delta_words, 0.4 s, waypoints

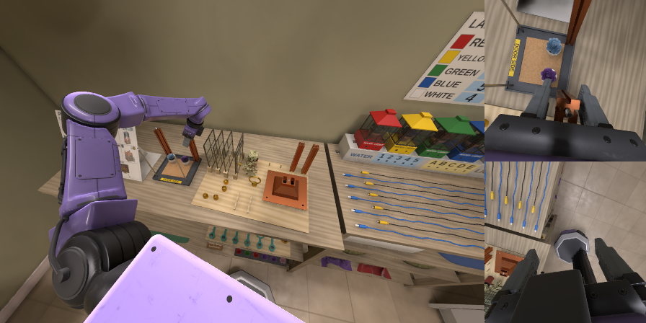R 611 294 81, 0 100 0, 32 0 -95, 94. L -262 533 580, -45 89 9, 19 0 98, 45. Base. Head 26 50. Camera 694, 0 77 64, 100 0 0

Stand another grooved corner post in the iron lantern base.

R right 0 L right 4 up 70 cw 1 B500500500
